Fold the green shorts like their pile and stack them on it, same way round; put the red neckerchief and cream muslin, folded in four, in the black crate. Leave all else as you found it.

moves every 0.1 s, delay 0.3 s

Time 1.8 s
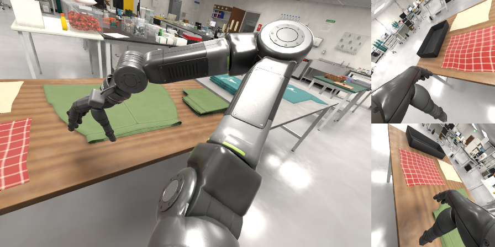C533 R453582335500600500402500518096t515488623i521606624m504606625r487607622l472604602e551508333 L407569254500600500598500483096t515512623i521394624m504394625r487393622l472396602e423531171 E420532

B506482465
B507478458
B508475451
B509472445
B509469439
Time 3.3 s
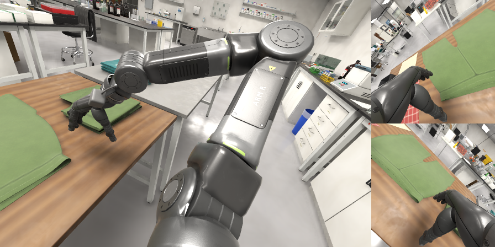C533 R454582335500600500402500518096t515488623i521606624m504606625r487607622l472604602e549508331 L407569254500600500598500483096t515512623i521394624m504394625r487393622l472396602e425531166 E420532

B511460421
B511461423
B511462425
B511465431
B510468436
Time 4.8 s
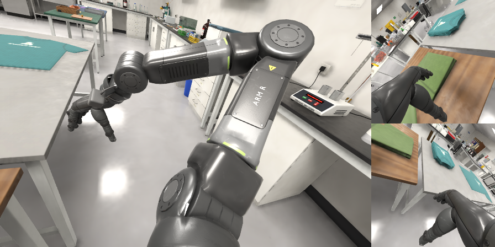C533 R453582335500600500402500518096t515488623i521606624m504606625r487607622l472604602e551507332 L407569254500600500598500483096t515512623i521394624m504394625r487393622l472396602e423531170 E420532

hold
hold
hold
E505500
E522501
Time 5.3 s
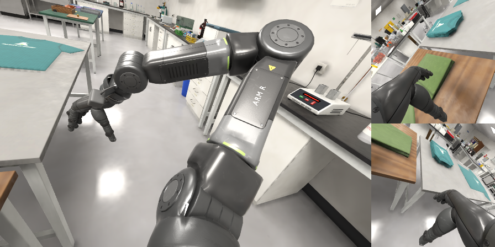C533 R453582335500600500402500518096t515488623i521606624m504606625r487607622l472604602e551508333 L407569254500600500598500483096t515512623i521394624m504394625r487393622l472396602e423531171 E420532

E549502
E580503
E610504
E635505
E651506
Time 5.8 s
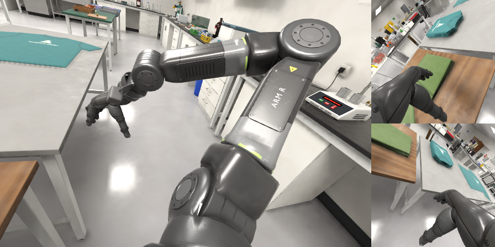C535 R467581340500600500404500529096t515488623i521606624m504606625r487607622l472604602e564507326 L411568265500600500596500471096t515512623i521394624m504394625r487393622l472396602e417530181 E427532

E660506
E661506
E652506
E633505
E608504
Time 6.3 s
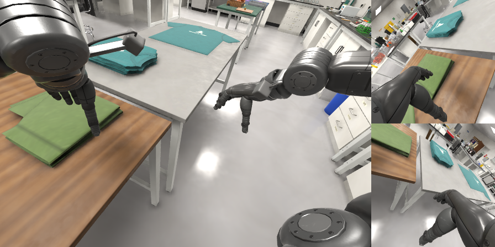C545 R566577328500600500459500591096t515488623i521606624m504606625r487607622l472604602e620503246 L473564320500600500542500409096t515512623i521394624m504394625r487393622l472396602e413526259 E475534

E578503
E545502
hold
hold
hold
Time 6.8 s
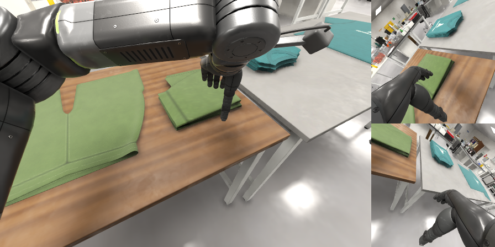C548 R611576280500600500512500599096t515488623i521606624m504606625r487607622l472604602e614502182 L527563321500600500488500401096t515512623i521394624m504394625r487393622l472396602e445525300 E507535

hold
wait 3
Re509513496
Re517526493
Re521533493
Re519533495
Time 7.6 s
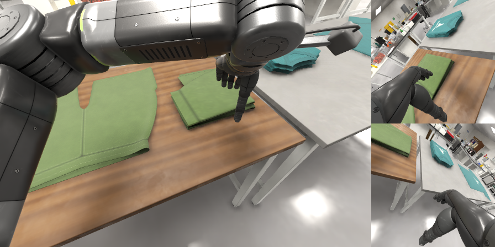C548 R612576277500600500514500599096t515488623i521606624m504606625r487607622l472604602e614503178 L530563320500600500486500401096t515512623i521394624m504394625r487393622l472396602e447525302 E509536

Re518534497
Re517534498
Re515533500
Re513532501
Re512531503
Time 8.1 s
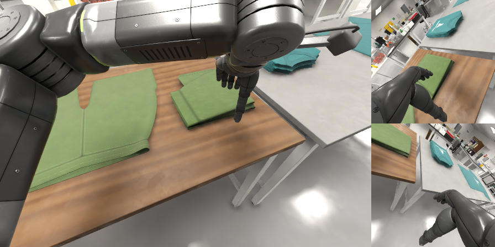C548 R612576277500600500514500599096t515488623i521606624m504606625r487607622l472604602e624520176 L530563321500600500486500401096t515512623i521394624m504394625r487393622l472396602e447525302 E509536

Re511529504
Re509526504
Rt500501500i500499500m500499500r500499500l500499500e508525505 Lt500499500i500501500m500501500r500501500l500501500
R495499500500498500500t500506501i500494501m500493500r500493500l500495503 L497500501t500494501i500506501m500507500r500507500l500505503
R490498500500496500500t500511501i500489501m500488500r500488500l500492504 L495500504500501500500t500489501i500511501m500512500r500512500l500508504
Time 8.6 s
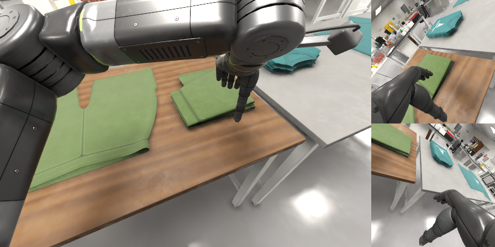C548 R612576277499600500514500599096t515488623i521606624m504606625r487607622l472604602e629535177 L530563321500600500486500401096t515512623i521394624m504394625r487393622l472396602e447525302 E509536

R483500500500493499500t500515501i500486501m500488500r500488500 L491502508500503500500t500485501i500514501m500512500r500512500
R477500501500491499500t500513500i500488500m500488500r500488500l501493503 L489502512501504500500t500487500i500512500m500512500r500512500l501507503
R470500502500488500500t500502500i500500499m500499500r500494500l501494502 L486503515501505501500t500498500i500500499m500501500r500506500l501506502
R466500502500485500500t500514500i500493500m500495500r500493500l500492502 L484504517501506501500t500486500i500507500m500505500r500507500l500508502
R464501502500484500500t500504500i500497500r500498500 L484504519500506501500t500496500i500504500r500502500
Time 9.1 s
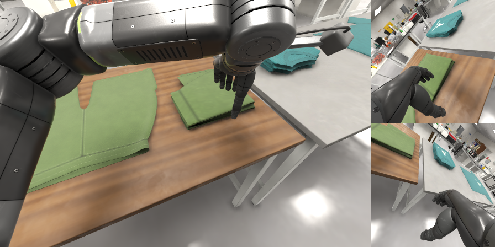C548 R609576277500600500509500600080t515499624i521594626m504595625r488595622l472597606e631539179 L528564322500600500484500401080t515501624i521406626m504405625r488405622l472403606e445526302 E509536

R463501502500484500500t500503500i500495500m500495500r500497500l500497501 L483504519500506500500t500497500i500505500m500505500r500503500l500503501
R463501502500484501500t500504500i500497500m500498500 L483504519501506500500t500496500i500503500m500502500
R463500502500484501500t501519498i500490500m500496500 L483504518501506501500t500502500i500501500m500502500
R463500502500484500500t500498500i500499500m500498500 L484505518501506501500t500502500m500502500
R463501502500484500500i500503500 L483505519501507501500i500499500
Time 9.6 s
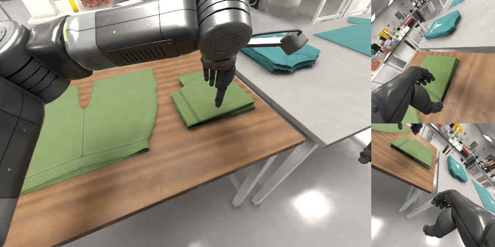C548 R591577278500600500482500598060t515510625i521585625m504587625r488586622l472588609e635544189 L520566332498600500474500403060t515490625i521415625m504413625r488414622l472412609e435531303 E509536

R463501502500485500500 L483504519501507500500
R463501502500484500500 L483504519501506500500
R463500502500484500500 L483504519500506501500e487505498
R463501502500484500500e497516544 L483504519501506501500e488504498
R463501502500485500500 L484504519501506501500
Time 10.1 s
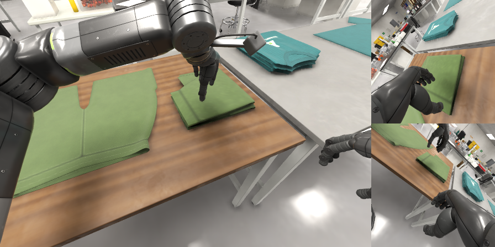C548 R573578280500600500456500590059t515510625i521584625m504584625r488585622l473587609e638553208 L512569342497600502463501407060t515491625i521416625m504415625r488415622l473413609e427535302 E509536

R463500502500485500500 L484505518501506500500
R463500502500484500500 L483504518501506500500
R463501502500484501500 L482504519501506501500
R463501502500484500500 L483504519501506501500
R463501502501484500500 L484505519500506501500
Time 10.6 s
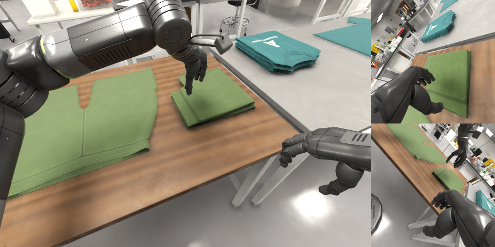C548 R557579281500600500436500577060t515509625i521584625m504584625r488585622l473587609e636560226 L506572351496600503454501411060t515491625i521416625m504415625r488415622l473413609e422538301 E509536

R463501502501484500500 L483505518500506500500
R464501502500485501500 L483504519501506500500
R464500502500484501500 L484504518501506501500
R463500502500484500500 L484504519501506501500
R464501502500484500500 L484504519501506501500
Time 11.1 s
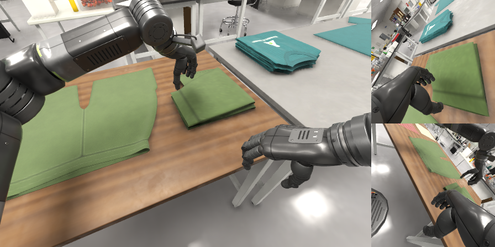C548 R539580282500600500417500556060t515509625i521584625m504584625r488585622l473587609e626565248 L497574360495600504445501416060t515491625i521416625m504415625r488415622l473413609e418541301 E509536

R464501502500485500500 L483504519501506500500
R464501502500484500500 L483505518501506501500
R464501501501484500500 L484504518501506501500e502503501
R464501501501484501500 L485504518501507501500e504502502
R464501502500485501500 L485504518501506501500
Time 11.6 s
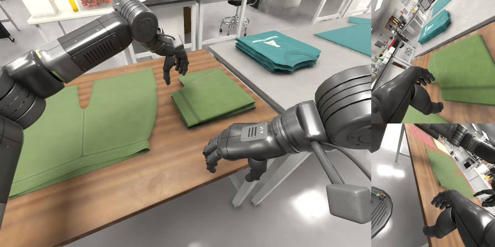C548 R520581284500600500404501529060t515509625i521584625m504584625r488585622l473587609e609568269 L489577371494600506436501423060t515491625i521416625m504415625r488415622l473413609e417545300 E509536

R465501502500485500500e467499521 L485504518501506501500
R464501502500484500500e466498519 L484504519501506500500
R464501501500484501500 L484504518501506500500
R464501501500484501500 L485505518501506501500
R468500501501486501500e468495513 L486504517501506501500
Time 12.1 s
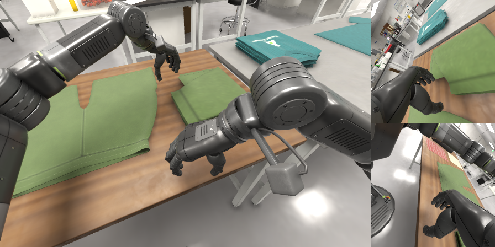C548 R502582285501600500400501502060t515509625i521584625m504584625r488585622l473587609e592568280 L481580381493599508428501431060t515491625i521416625m504415625r488415622l473413609e419547301 E509536

R471501501501487500500e472492511 L488503515500505501500
R478500501500490500500 L490502511500504501500
R484500500500492500500 L494501508501503501500
R491499500 L496500504
hold
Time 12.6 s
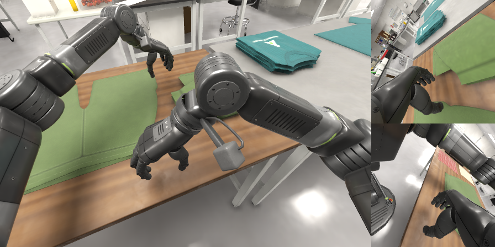C548 R485583286501600500403501477060t515509625i521584625m504584625r488585622l473587609e576566286 L474583390493599509421500438060t515491625i521416625m504415625r488415622l473413609e426548303 E509536

R500499499500500501500
hold
hold
hold
hold
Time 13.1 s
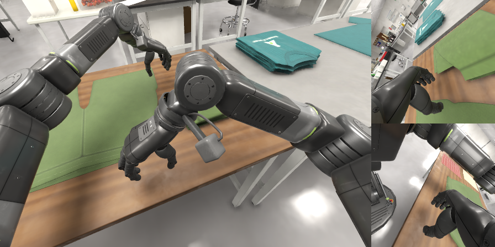C548 R482583286500600500404500471060t515509625i521584625m504584625r488585622l473587609e574566287 L472583392493599510420500440060t515491625i521416625m504415625r488415622l473413609e427548303 E509536

R502498498 L501497498
L501497497
hold
L501498498
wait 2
B501501500
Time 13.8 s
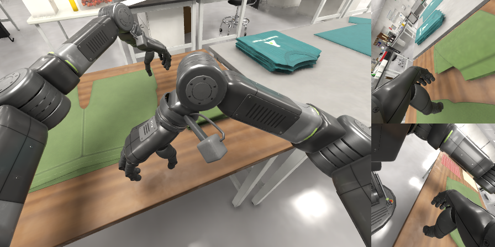C548 R482583286500600500404500471060t515509625i521584625m504584625r488585622l473587609e574566287 L472583391493599510420500440060t515491625i521416625m504415625r488415622l473413609e427548303 E509536

B507507501
B517518501
B527529502
B534537502
B537541503
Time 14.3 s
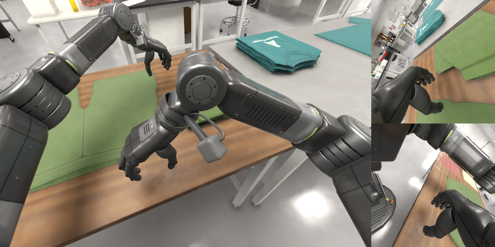C548 R482583286499600500404500471060t515509625i521584625m504584625r488585622l473587609e572566290 L472582392493599510420500440060t515491625i521416625m504415625r488415622l473413609e425548306 E509536

B536540503
B531534502
B522524501
B511513501
hold
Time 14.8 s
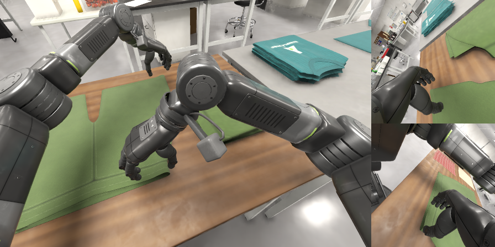C548 R482583286500600499404500472060t515509625i521584625m504584625r488585622l473587609e573566287 L472583391493599510420500440060t515491625i521416625m504415625r488415622l473413609e426547304 E509536

hold
hold
hold
hold
hold
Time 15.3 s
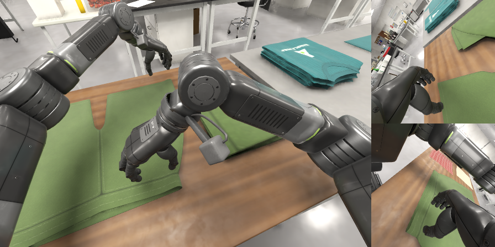C548 R482582286500600500404500471060t515509625i521584625m504584625r488585622l473587609e574566287 L473582391493599510420500440060t515491625i521416625m504415625r488415622l473413609e427548304 E509536

hold
hold
hold
hold
hold
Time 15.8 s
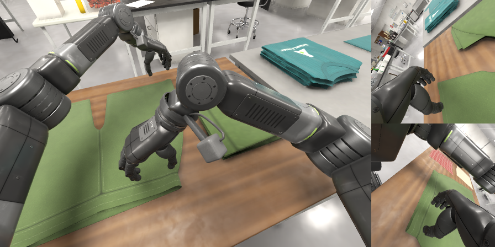C548 R482583286500600500404500471060t515509625i521584625m504584625r488585622l473587609e574566287 L472583391493599510420500440060t515491625i521416625m504415625r488415622l473413609e427548303 E509536

R501502499 L501502499
R501505499 L501505499
R501509500 L501510499
R501512501 L501513500
R501516501 L501517500
R501518501 L501519501
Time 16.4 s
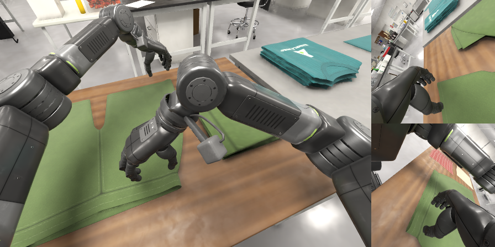C548 R482584286500600500404500471060t515509625i521584625m504584625r488585622l473587609e574567286 L472584392493599510420500440060t515491625i521416625m504415625r488415622l473413609e427549303 E509536

R501517501 L501519500
R501515501 L501516500
R501511500 L501513500
R501507500 L501508500
L501503499
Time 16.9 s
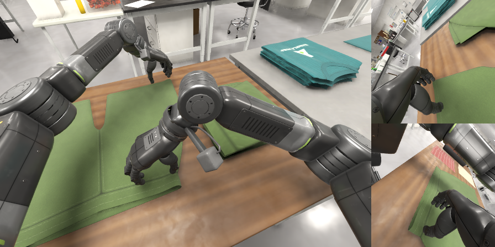C548 R482593287500600500404500472060t515509625i521584625m504584625r488585622l473587609e575573285 L472594393493599510420500440060t515491625i521416625m504415625r488415622l473413609e427554303 E509536

R500500499
hold
hold
R501499499
R501502499 L501501499
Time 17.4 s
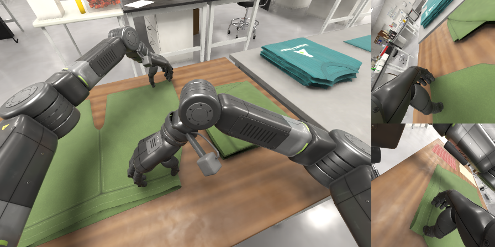C548 R482596287500600500404500471060t515509625i521584625m504584625r488585622l473587609e575574285 L473597393493599510420500440060t515491625i521416625m504415625r488415622l473413609e428555304 E509536

R501506498 L501505499
R501510497 L501508499
R501510498 L501508499
R501509499 L501506499
R501507499 L501505498
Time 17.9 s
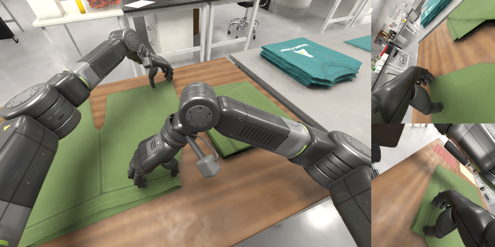C548 R482598287500600500404500472060t515509625i521584625m504584625r488585622l473587609e576575284 L473599393493599510420500440060t515491625i521416625m504415625r488415622l473413609e428556304 E509536

R501506499 L500504498
R501505499 L500504499
L500505499
L500504499
R501503499
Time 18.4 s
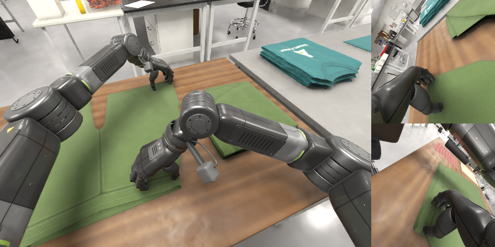C548 R482601287500600500404500471060t515509625i521584625m504584625r488585622l473587609e576577284 L473601394493599510420501440060t515491625i521416625m504416625r488415622l473413609e428558304 E509536

R501502499 L500504499499501501500
Rt501501500
hold
Li501499500
Lt500499500
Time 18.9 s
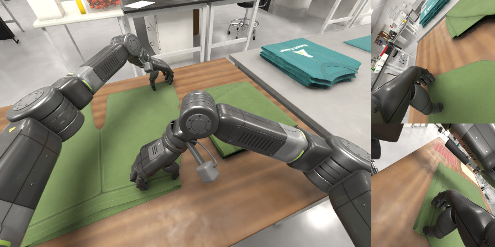C548 R482601288500600500404500472060t515509624i521584625m504584625r488585622l473587609e576577284 L473602394493599510420501441060t515491625i521416625m504416625r488415622l473413609e429558304 E509536

Rm500501500
Li501499501
Lt500499499
Rt501503500i500497500m500498500r500497500l500498500 L500503498t500497500i501503501m500503500r500503500l500503500
R500502499t500505500i500495500m500495500r500495500l500495500 Lt500495500i500504500m500505500r500505500l500505500
Rr500495500 L499504497t500494500m500505500r500505500
R499502498t500505500i500495500m500495500r500495500l500496500 L498503496m500505500r500505500l500504500
R499502498t500505500i500495500m500495500r500495500l500496500 L497503496t500495500i500505500m500505500r500505500l500504500
R498502498i500495500m500495500r500495500l500496500 L497503497t500495500m500505500r500505500l500504500
R498502498t501505500i500495500m500495500r500495500l500496500 L497504497m500505500r500505500l500504500
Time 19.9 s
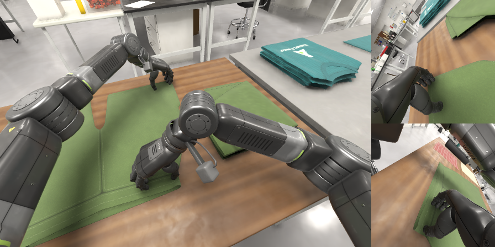C548 R482601287500600500404500472055t515511624i521581625m504581625r488580622l473582609e576577284 L473601394494599510420501441054t515488624i521417626m504420625r488420622l473418609e428558304 E509536

R498502498i500495500m500495500r500495500l500496500 L497504497t500496500i500505500m500505500r500505500l500504500
Rt501505500i500495500m500495500r500495500l500496500 L497503497t500496500m500505500r500505500l500504500
R499502498t500505500i500495500m500495500r500495500l500496500 L497504497t500496500m500505500r500505500l500504500
R499502498t500506500i500494500m500495500r500495500l500496500 L497504497t500495500i501505500m500505500r500505500l500505500
R498502498i500494500m500495500r500495500l500495500 L497504496m500505500r500505500l500505500
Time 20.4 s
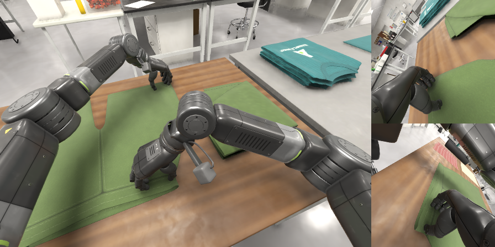C548 R481601287500600500404500472047t515513624i521576626m504576625r488573622l472576609e575577284 L472601393494599511419501441045t515484624i520419626m504428625r488427622l473424609e427558304 E509536

Rt501506500i501494500m500495500r500495500l500495500 L497504496t500495500i500505500m500505500r500505500l500505500
R499503499t501506500i501493500m500495500r500495500l500495500 L497504497t500495500i500505500m500505500r500505500l500505500
R499503498t501506500i500493500m500495500r500495500l500495500 L496504497t500495500i500506500m500506500r500505500l500505500
R499502498t501507500i500492500m500495500r500495500l500495500 Lt500494500m500506500r500505500l500505500
R499503498t501507500i500492499m500494500r500495500l500494500 L497504497t500494500i500506500m500506500r500505500l500505500
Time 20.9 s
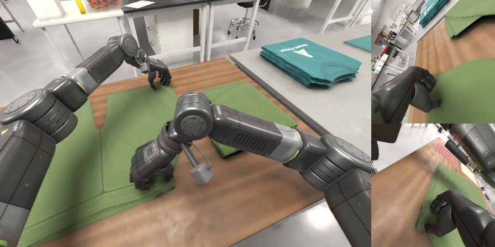C548 R480601286500600500404500471037t514517625i521570626m504569625r488565622l472569609e574577284 L471601392494599510420501441035t515479624i521422626m504435626r488435622l472431609e425558303 E509536

R499503498t501507500i500491499m500494500r500495500l500494500 L497504497t499494500i500506500m500506500r500505500l500506500
R499503498t501508500i500491499m500494500r500494500l500494500 L497504497t499493500i500506500m500506500r500505500l500506500
R499502498t501508499m500494499r500494500l500494500 L497504497t499493499i501507499m500506499r500505500l500506500
R499502498t501509499i500492499m500494499r500494500l501494500 L497504497t500492499i501507499m500506499r500505500l500506500
Rt501508499i500493499m500495500r500494500l501494500 Lt500492499i500507499m500506499r500506500l501506500
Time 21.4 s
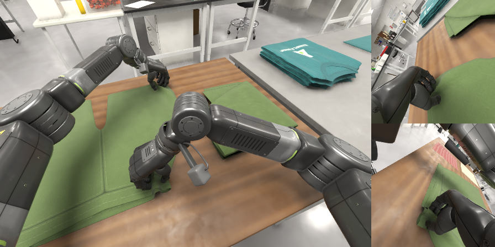C548 R478601286499600500404500472021t514524625i521560626m504560626r488556622l472559609e573577285 L470601392494599510420501441021t516473625i520427626m504445626r488444622l472441609e423559303 E509536

R500502499i500493499m500496500l500494500 L498503498i500505500m500504500r500506500l501506500
Rt501506500i500493499m500495500 Lt499498499i500505500
Rt501507500i500493498m500495500 Li500505500
Rt501504499i500497499m500497500 Lt500490498i500504499m500503499r500496500l500497500
R501503499t503520494i499488496m501495498 L499504498t502474491i499512496m500506496l500496500
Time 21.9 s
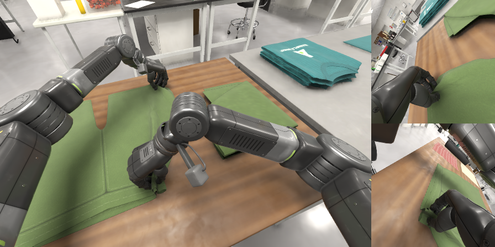C548 R478601286500600500404500472006t514531625i521553626m504552625r488548622l472550610e572577285 L469601391493599510419501441010t516467625i521433626m504452626r488452622l472450610e422559302 E509536

Rt505535485i497480491m501490494 Lt504461482i499519493m501510494
Rt507545476i496474487m502487492 Lt505458477i499521492m502512493
Rm502487493 Lr500501500
Rt507545476 Ll500501500
Ri496475487 Lt504464479i500518493m503514492
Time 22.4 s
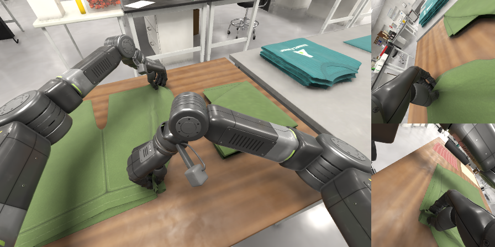C548 R478601286500600500404500472002t513533625i522550626m502550626r487548622l472549610e572577285 L469601391493599510419501441000t516461623i520439624m503451626r488449622l473447610e422559302 E509536

Rr500499499
Rm502486493 Lr500501500
Ll500501500
R501502499 L500502499i499519492
R500500498m500486492 L499499498
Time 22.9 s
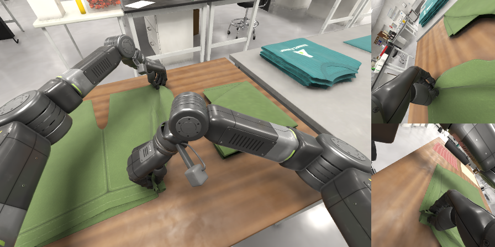C548 R478601286500600500404500472001t513534625i522550626m504550626r487548622l472549610e572577285 L469601391493599510419501441000t518458623i521439624m503450626r488450622l473448610e422559302 E509536

R499497497 L498494498
R497493497 L496486497
R496489496 L494477496500499500500
R494486496 L492471495
R494486495 L490470494
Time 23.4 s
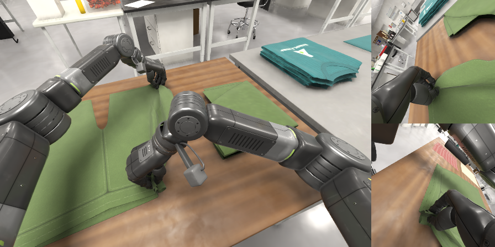C548 R477600285500600500404500472001t513534625i522550626m504551626r487548622l472549610e572577284 L468600390493599510419500441000t519457623i522439624m503450627r488451622l472449610e422558302 E509536

R494487496500500499500 L489470494
R495489497 L488471493
R496490497 L487470493
R496491497500500499500 L486471493
R496491497 L486471493501500499500
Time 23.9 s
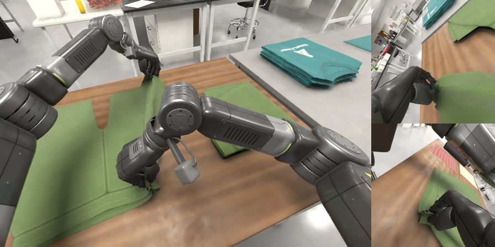C548 R474594284501600500404501472001t513534625i522550626m504551627r487548622l472549610e568573286 L463587388493599510420500440000t520456622i522439625m503450627r488451622l472449610e418553301 E509536

R496492497 L484472492e489487494
R496493497500500499500 L484472492501500498500
R497493497 L483472492501500498500
R497492497501500499500 L483474491501500498500
R496492496501500499500 L481477491501500498500
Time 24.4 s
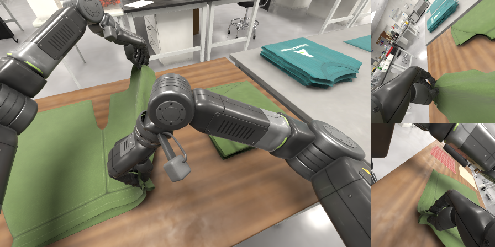C548 R472590283502600500404502471001t513534625i522550626m504551627r487548622l472549610e565570287 L455573385494599511420502440000t520456622i522439625m503450627r488451622l472449610e413547298 E509536

R495492496501500498500e493488503 L480478491502500498500
R495492496e495485503 L479478491502500498500
R495492497e496483503 L478479490502500498500
R495493497500500499500e496484502 L478479489502500498500
R495493496e495484502 L476481488501499498500
